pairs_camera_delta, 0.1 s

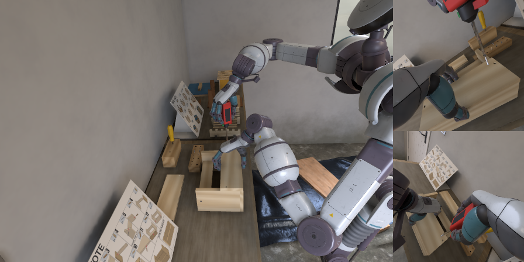R 137 -59 1190, 9 86 50, -90 29 -33, 35, tips 22 29 153, 30 84 155, 5 85 154. L 160 159 1176, 8 87 48, 99 -2 -13, 88, tips 21 -4 153, 30 -112 155, 6 -113 154. Base. Camera 1704, -9 -87 -49

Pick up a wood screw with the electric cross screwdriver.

R: position x=+0 y=-1 z=-1 grip=-15 thumb thumb_x=+4 thumb_y=+39 thumb_z=-14 index index_x=-1 index_y=-28 index_z=-9 middle middle_x=+0 middle_y=-15 middle_z=-5 | L: position x=+0 y=+2 z=+1 rotation rx=-0.1 ry=+0.0 rz=+0.0 grip=-15 thumb thumb_x=+3 thumb_y=-44 thumb_z=-5 index index_x=-1 index_y=+29 index_z=-2 middle middle_x=+0 middle_y=+15 middle_z=-1 | base forward=+0 left=+0 turn_left=+0.0
